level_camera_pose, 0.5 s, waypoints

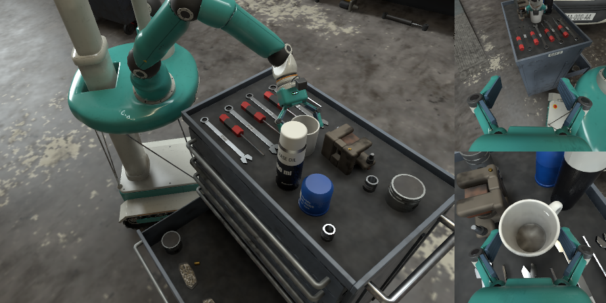R 172 677 669, 24 64 -73, -95 1 -30, 96. L 2 530 1221, 33 50 -80, -94 10 -32, 96. Camera 1574, -4 74 67, 100 6 0
R543669417524564427405501470096 L501633555533550420406510468096

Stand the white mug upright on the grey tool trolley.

R539652430524564427405501470096
